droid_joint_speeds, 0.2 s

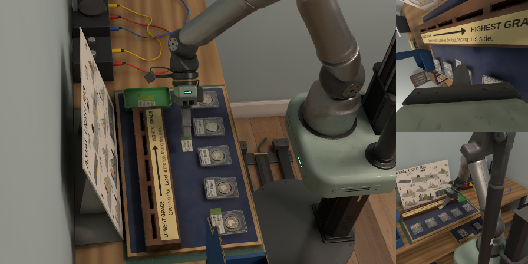R joints -10 23 -23 122 58 64 -52, 455 76 902, 1 67 -74, -1 -74 -67, 0. Torso joints 447. Camera 642 1015 2043, -15 -63 -76, -99 14 7

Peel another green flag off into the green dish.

[0.32, 0.29, -0.23, -0.41, -0.19, 0.43, -0.20, 1.00, 0.002]
